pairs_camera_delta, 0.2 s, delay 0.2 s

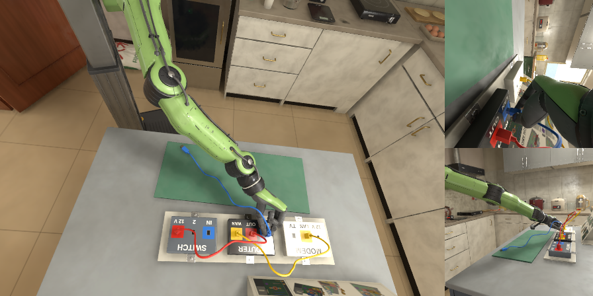R 138 246 597, -7 100 6, 100 7 7, 1, tips 14 34 124, 16 55 126, 7 45 63, -11 43 56. Base. Camera 1538, 12 -50 -86

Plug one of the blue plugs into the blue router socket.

position x=-3 y=+3 z=+4 rotation rx=+0.2 ry=-0.1 rz=+0.2 grip=-1 thumb thumb_x=+6 thumb_y=+24 thumb_z=-9 index index_x=+5 index_y=-26 index_z=-12 ring ring_x=+0 ring_y=+0 ring_z=+0 | base forward=+0 left=+0 turn_left=+0.0
